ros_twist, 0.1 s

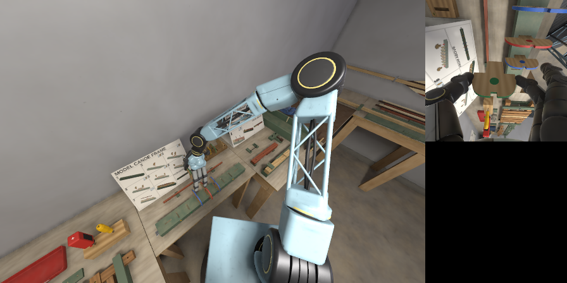R 409 390 205, -21 22 -95, -70 -71 -1, 80, tips 0 -56 176, 30 95 176, 0 47 178, -30 95 176. Base. Camera 18 214 951, 66 9 -74, 13 -99 0

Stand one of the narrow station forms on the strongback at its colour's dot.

twist: {linear: {x: -0.234, y: 0.020, z: 0.001}, angular: {x: 0.00, y: 0.00, z: 0.00}}
gripper: {position: 0.066}
thumb: {thumb_x: 0.000, thumb_y: 0.000, thumb_z: 0.000}
index: {index_x: 0.000, index_y: 0.000, index_z: 0.000}
middle: {middle_x: 0.000, middle_y: 0.000, middle_z: 0.000}
ring: {ring_x: 0.000, ring_y: 0.000, ring_z: 0.000}
cmd_vel: {linear: {x: 0.000, y: 0.000}, angular: {z: 0.00}}
